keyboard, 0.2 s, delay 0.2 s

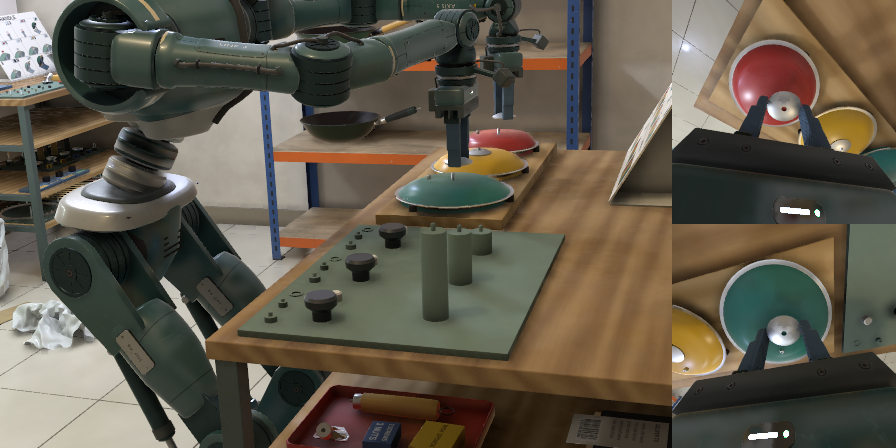R 183 363 1630, 0 100 -1, -35 -1 -94, 45. L 318 359 2004, 0 100 -1, 12 -1 -99, 45. Base. Camera 461, -2 28 96, 100 6 0

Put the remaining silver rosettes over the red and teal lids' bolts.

R> d1 f1 w1 x8 L> d1 f1 w2 x8
